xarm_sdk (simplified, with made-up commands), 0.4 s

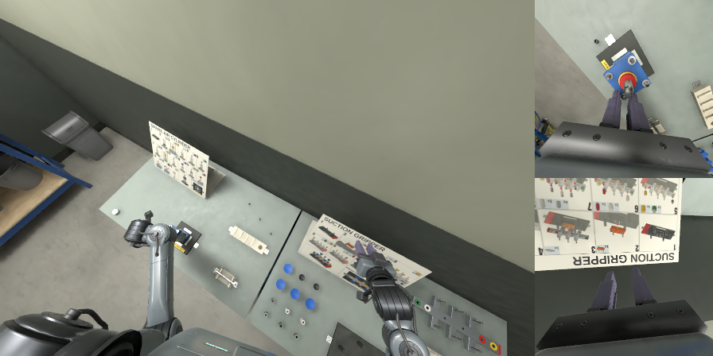R 364 -300 314, 71 0 -71, 0 100 -1, 30. L 203 459 164, -1 0 -100, 50 -87 -1, 16. Base. Head 15 64. Camera 220 16 991, 42 11 -90, 26 -97 0
right.set_servo_cartesian([363.6, -300.0, 314.4, -179.6, 44.9, -179.5])
right.set_gripper_position(269)
left.set_servo_cartesian([203.4, 458.8, 164.0, -179.6, 0.3, 29.9])
left.set_gripper_position(143)
base.move(0.0, 0.0, 0.0)
head.move(15.0, 64.0)

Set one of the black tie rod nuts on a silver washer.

right.set_servo_cartesian([363.5, -299.8, 314.4, -179.6, 44.9, -179.5])
left.set_servo_cartesian([203.3, 459.3, 211.3, -180.0, -0.1, 29.8])
left.set_gripper_position(179)
base.move(0.1, 0.1, 0.0)
head.move(15.1, 64.0)
